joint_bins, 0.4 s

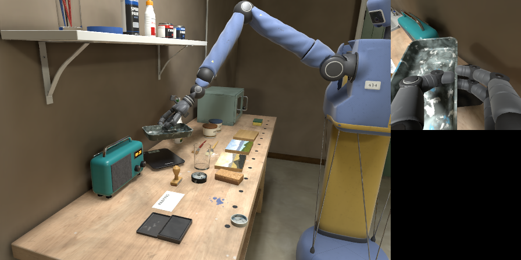R joints -7 123 -50 101 1 -17 -118, 569 -1021 160, 58 -50 -65, -72 -68 -12, 0, tips 0 -11 158, 15 8 159, -15 8 159. Torso joints 738. Camera 1749 -440 547, -91 -31 -29, -33 94 2

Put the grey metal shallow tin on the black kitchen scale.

113 101 146 113 110 108 136 0 128 128 128 128 128 128 128 128 128 128
